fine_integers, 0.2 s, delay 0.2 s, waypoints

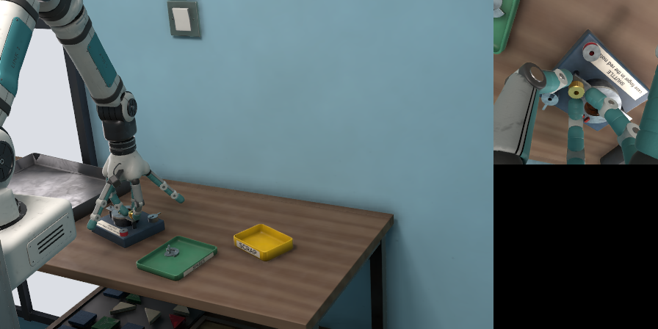R 542 21 71, 0 0 -100, 60 80 0, 22, tips 0 -20 147, 112 -36 130, 11 16 147, -11 15 147, -107 -35 134. Camera -876 -909 852, 84 38 -38, 38 -92 -8
54241,2096,7144,-9949,-29793,43,2238,0,-1961,14700,11154,-3619,13030,1105,1551,14670,-1108,1533,14702,-10722,-3466,13440

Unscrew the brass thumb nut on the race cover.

54234,2129,7201,-21299,-23072,84,2135,0,-1932,14631,11235,-3653,12928,1120,1507,14646,-1089,1525,14703,-11260,-3660,12920
